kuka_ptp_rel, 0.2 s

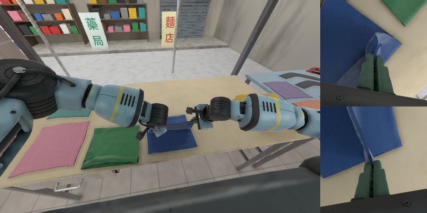R joints 90 59 -89 121 54 -65 -19, 479 -241 924, 43 12 -89, 90 -6 43, 3. L joints 118 1 -119 99 -109 68 -141, 470 -24 923, 41 6 -91, 82 41 39, 3. Torso joints 474. Base. Head -8 45. Camera 148 -11 1397, 70 -10 -71, -14 -99 0

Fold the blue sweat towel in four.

R: PTP_REL {A1 -3.05, A2 0.95, A3 -1.09, A4 1.99, A5 -4.36, A6 1.19, A7 2.50}
R: GRIP(0.5)
L: PTP_REL {A1 -1.82, A2 -1.00, A3 -1.44, A4 1.24, A5 -1.77, A6 -0.03, A7 2.09}
L: GRIP(5.3)
